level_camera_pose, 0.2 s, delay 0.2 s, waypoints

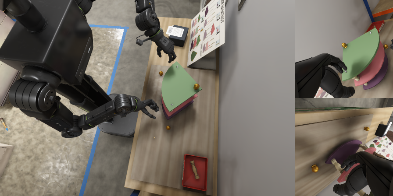R -25 785 193, 71 47 -52, 26 50 82, 42, tips 12 12 105, 20 67 105, 6 67 105, -8 34 56, -18 33 50. L 34 637 436, 1 100 -1, -85 1 52, 43, tips 13 -12 104, 20 -67 106, 5 -67 105, -8 -34 55, -18 -34 49. Base. Camera 941, -8 94 34, 100 8 0
R494696298571547448526550582042t500500500i500500500m500500500r500500500l500500500 L509659359501600499415501552043t500500500i500500500m500500500r500500500l500500500 B500500500

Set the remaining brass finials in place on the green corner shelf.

R494706286542576450558520579043t500499500 L503675368500600499414501551044t501501500 B500499500
